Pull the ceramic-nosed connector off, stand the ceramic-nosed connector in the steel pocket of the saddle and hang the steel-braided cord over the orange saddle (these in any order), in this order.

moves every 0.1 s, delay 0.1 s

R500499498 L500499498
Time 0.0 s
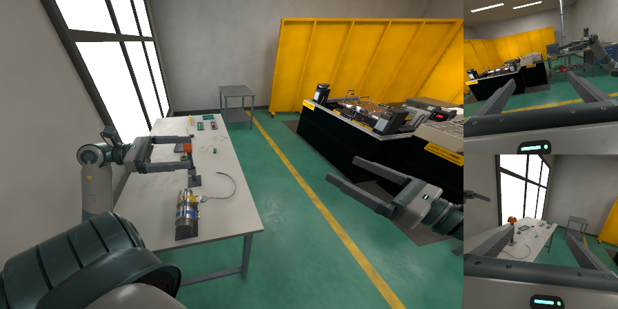C536 R578573339449507586586499551128e607637231 L464572359598507518518504402128e393639301

R500501498 L500501498
R500506498e500507500 L500506498e500507501
R500514498e500515501 L500513498e500515501
R501521499e500522501 L501521498e500522501
R501527499e499526498 L501527499e502526499
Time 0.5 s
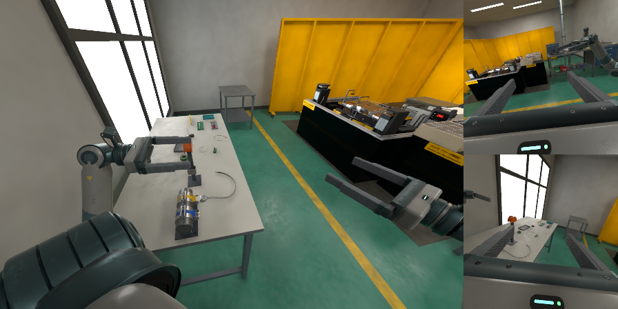C536 R578573339449507586586500551128e607637231 L464572359598507518518504402128e393639301

R501529499e498528497 L501530499e503528497
R500528498e498527498 L500527498e502527498
R500524498e499525500 L500524498e500525500
R500523498e500524500 L500523498e500524501
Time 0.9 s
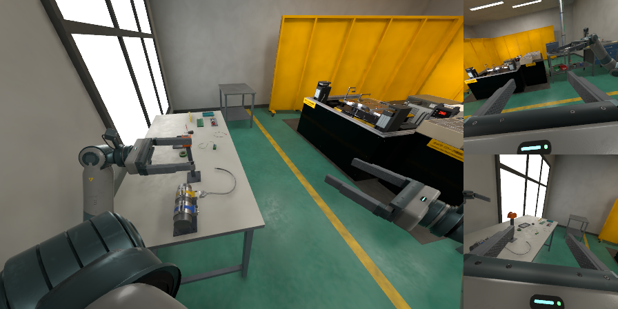C536 R578575339449507586586500551128e607638230 L464574359598507518518504402128e394640300

R500523498e500524500 L500523498e500524501
R500523498e500524501 L500522498e500524501
R500523498e500524501 L500522498e500524501
R500523498e500524501 L500522498e499524501
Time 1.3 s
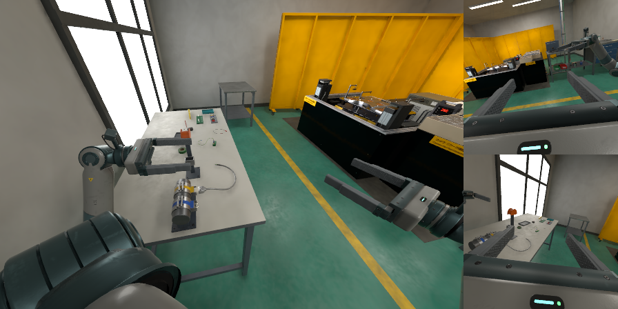C536 R578575339449507586586500551128e607638230 L464574359598507518518504402128e394640300

R500523498e501524500 L500523499e500524501
R500522499e501524501 L500523499e499524501
R500519499e502522503 L500519499e498522504
R500512499e502516505 L500512498e497516505
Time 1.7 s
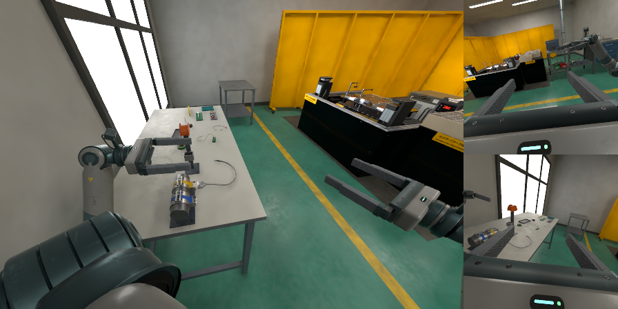C536 R578575339449507586586500551128e607638230 L464574359598507518518504402128e394640300

hold
hold
hold
hold
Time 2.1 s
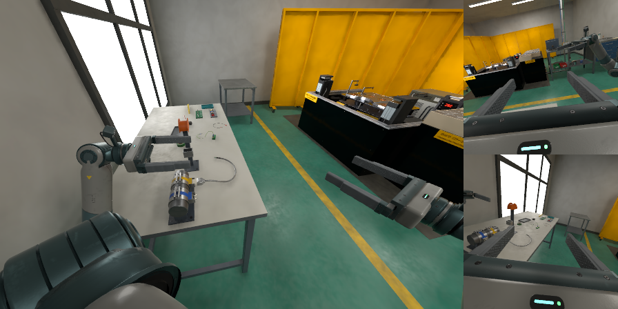C536 R578573339449507586586499551128e608636231 L464572359598507518518504402128e393638301

R501500498
hold
L505502501500500501500
L514508505499500504500
L525517511499500508500
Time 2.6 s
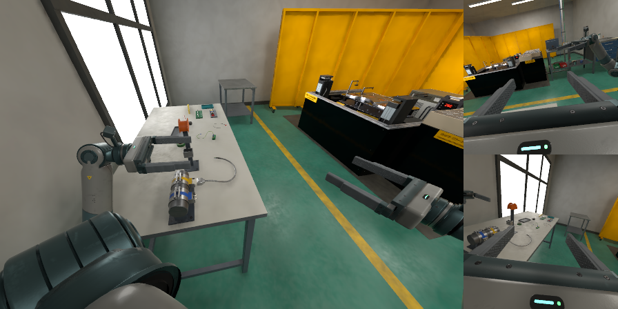C536 R578573339449507586586500551128e608637231 L464572359598507518518504402128e393639301

L535527518498500513500
L544535523497500517500
L550543526495500521500
L551548528495499524500
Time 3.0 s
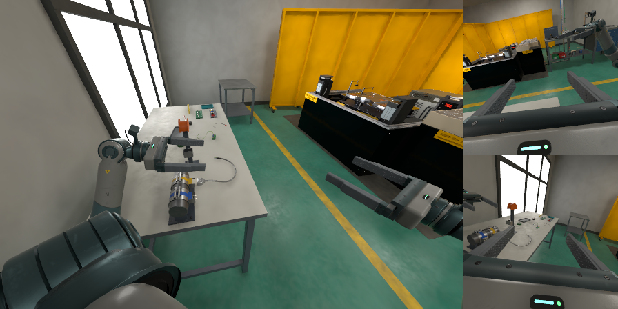C536 R578573339449507586586500551128e608637231 L476581365596521517517504401128e392635307

L548552528495499526500
L543553528495499527500
L535551526494499528500e504454557
L528549525494499528500e513456557
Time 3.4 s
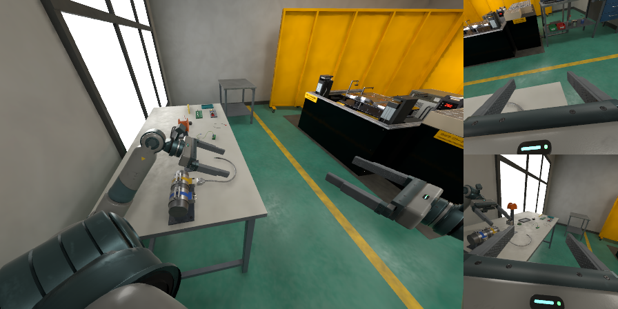C536 R578573339449507586586500551128e608637231 L494599376585551514515502401128e389622324

L519547523495499529500e522461554
L511546521495499530500e533472549
L504543520494498532485e546483545
L494540519493498535500e554486543
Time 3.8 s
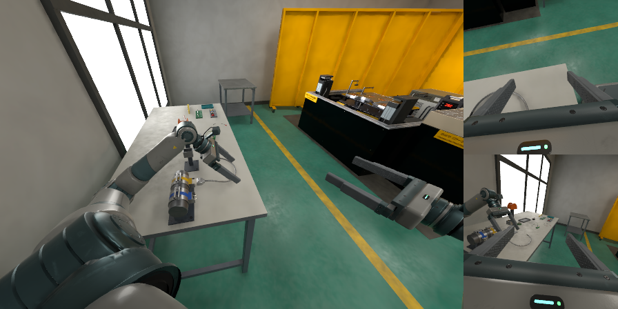C536 R578573339449507586586500551128e607637231 L502617384562578510515500401128e396608343

L484536517493499539468
L471528513493500542500e548472538
L462517510493499542485e537461535
L460505506495499537500e522451530
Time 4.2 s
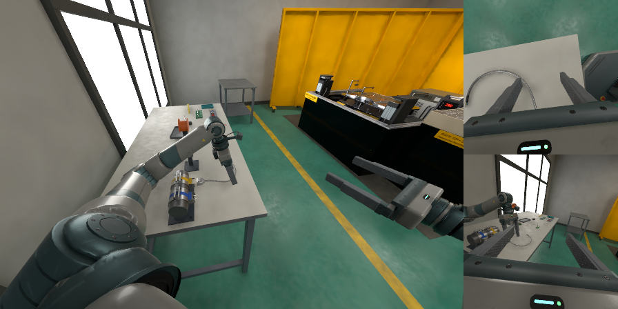C536 R577573339449507586586500551128e607637231 L497632391520598501516498401094e414602358

R499499498 L462498503496499530500e512447525
L465494500496500525500e506445520
L467493500496499523493e507445517
L468490499496499522500e509448514
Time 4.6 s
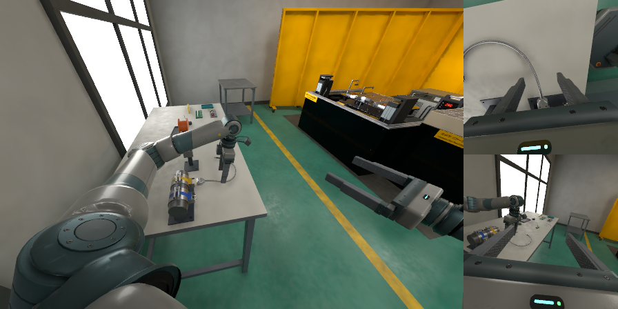C536 R577573339449507586586500551128e607637231 L484633393479598495518499402079e420583367

L468488499496499521500e512450512
L470489499497500519500e515456510
L475496499498500515500e513466507
L483503499499500510500e510482504
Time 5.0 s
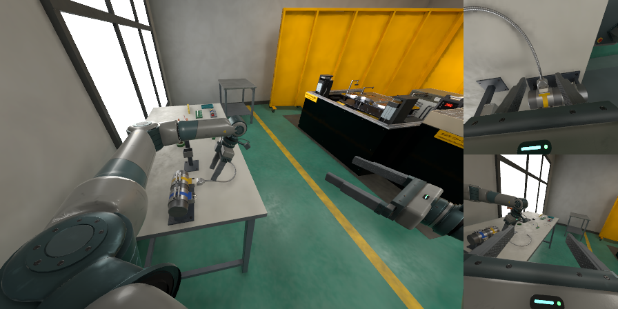C536 R577573339449507586586500551128e607637231 L472629393454588491519499402072e423565372

L491505499499500505500e506493502
hold
L499500499
hold
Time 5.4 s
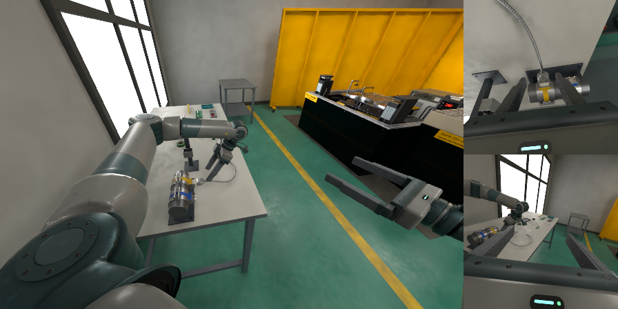C536 R577573339449507586586500551128e607637231 L468631393447584489519500402072e425560372

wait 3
L501498498
L501498497
hold
L500498498
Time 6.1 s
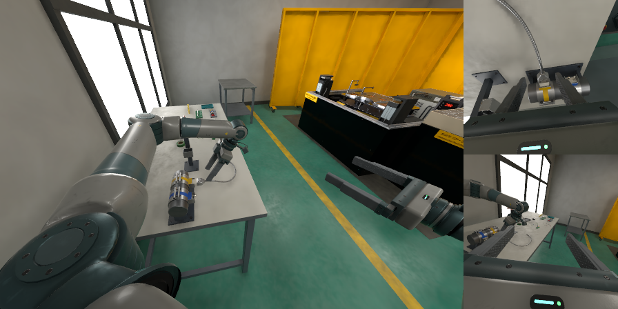C536 R577573339449507586586500551128e607637231 L468631393447584489519500402072e425560372

hold
hold
L495506497500500500493e499499500
L490514495500500500483e496497499
L485522493e495495499
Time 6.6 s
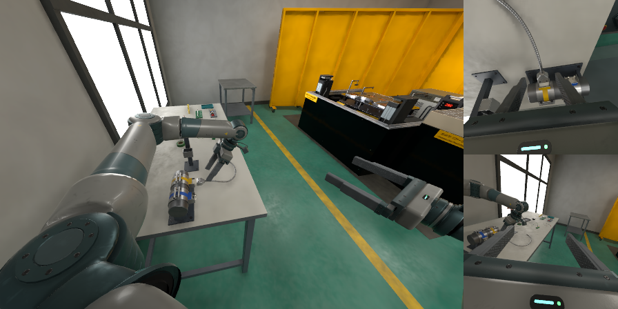C536 R577573339449507586586500551128e607637231 L467631393447584489519500402065e424560372

L484524493500500500495e493497498
L485522493e493499498
L488517494501499500500
L493510496
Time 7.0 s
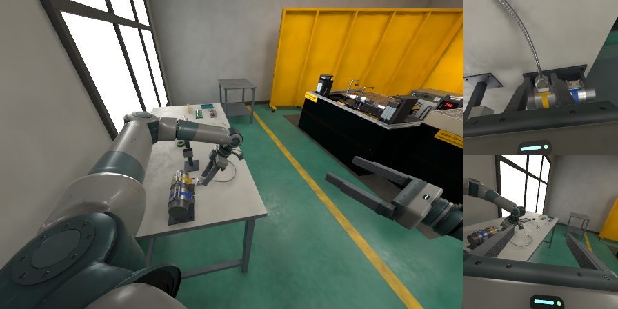C536 R577573339449507586586500551128e607637231 L462640391446584489519499402050e421558372

L497504498
hold
L500499499500500500460
L500499499500500500460
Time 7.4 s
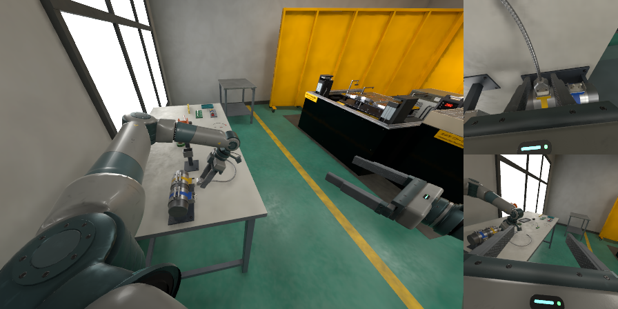C536 R577573339449507586586500551128e607636231 L460642390446584489520500402050e420559371

L500499499500500500460
L500499498500500500490
L500499498500500500490
L500499498500500500490
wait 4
L504498499
L508498500
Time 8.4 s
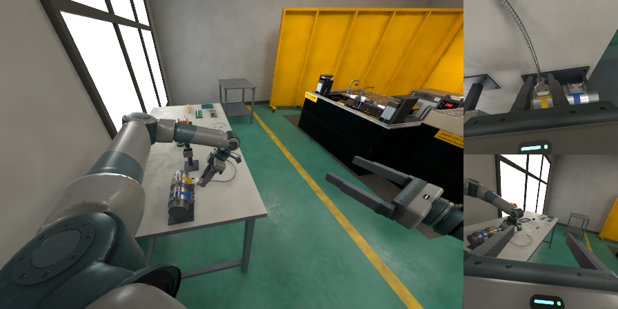C536 R577573339449507586586500551128e607636231 L460642390446584489520500402035e420559371

L512498501
L515498501
L519498502
L523498503
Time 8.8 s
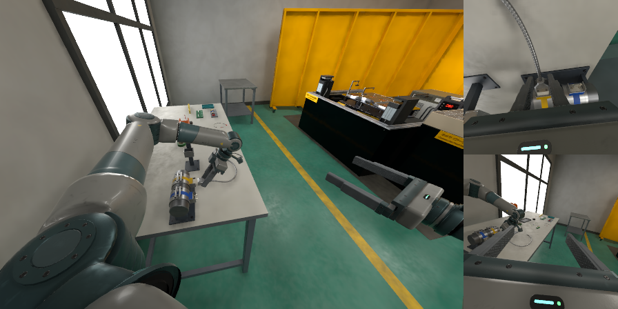C536 R578572339449507586586499551128e608636231 L462643391445583489520500402035e423559372

L525498503
L519498502
L510498501
R495498498 L507498500500500499500
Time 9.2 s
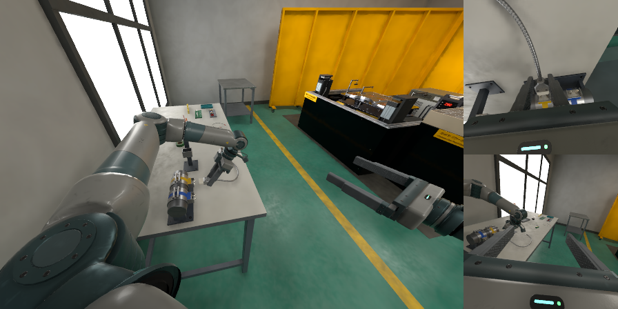C536 R578573338449507586586500551128e607636230 L468642392446584489519500402035e427559373

R496498498
hold
R502499498 L503498499
hold
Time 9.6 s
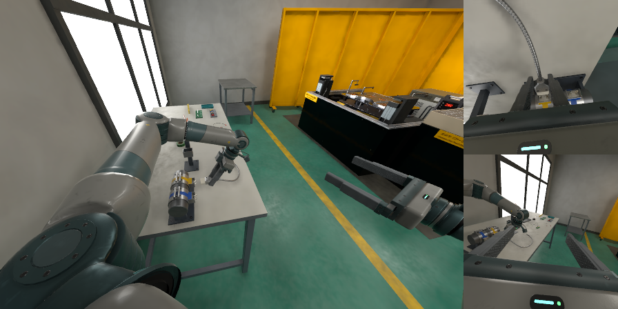C536 R577573338449507586586500551128e607636231 L470642392447584489519500402035e429560374

L501498499
R500499499
hold
hold
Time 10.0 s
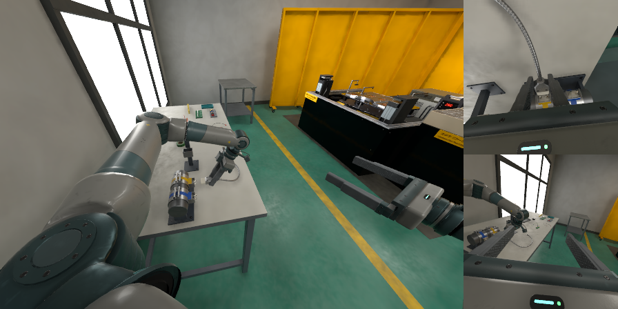C536 R577573338449507586586500551128e607636231 L470642392447584489519500402035e429560374

L500498499
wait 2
L500491500502497499500e502491501
L501484502504494498500e498483500
L502474503507490496500e492480498
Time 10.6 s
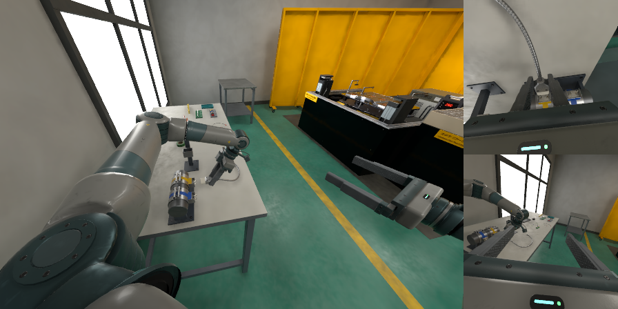C536 R577573339449507586586500551128e607636231 L470642392447584489520500402035e429559374

L503467503508488495500e488483497
L503461505509485494500e486483496
L503458506510484493500e484483495
L503455507511483493500e483482494
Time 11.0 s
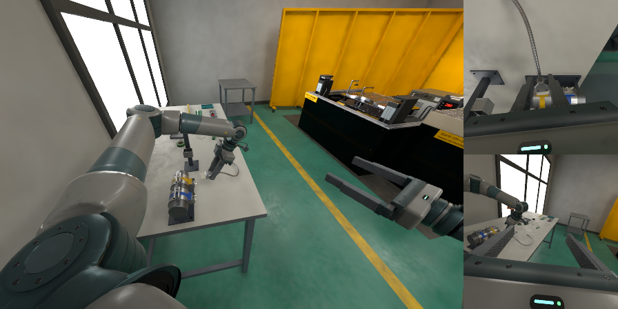C536 R577573339449507586586500551128e607637231 L471632394454588491534508406035e425552373

L503455508512482493500e485482494
L502455511511482493500
L502456514511482493500
L500458518511483493500
